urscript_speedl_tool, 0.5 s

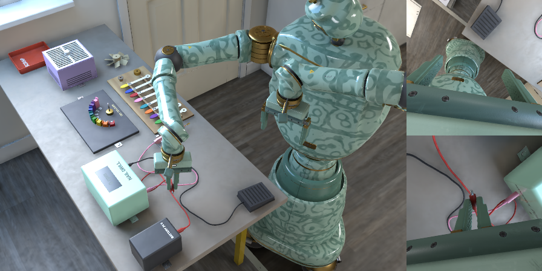R -104 1109 862, -7 99 -12, -99 -8 -14, 10. L 229 921 909, 0 100 0, -85 0 52, 110. Base. Camera 1188, 0 72 70, 100 0 0

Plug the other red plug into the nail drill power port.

speedl(in_tool([-0.120, 0.099, -0.008, -0.06, -0.06, 1.28]), a=5) # right
rq_move(254) # right
speedl(in_tool([0.000, 0.000, 0.000, 0.00, 0.00, 0.00]), a=5) # left
rq_move(0) # left
set_base([0.000, 0.000, 0.000])
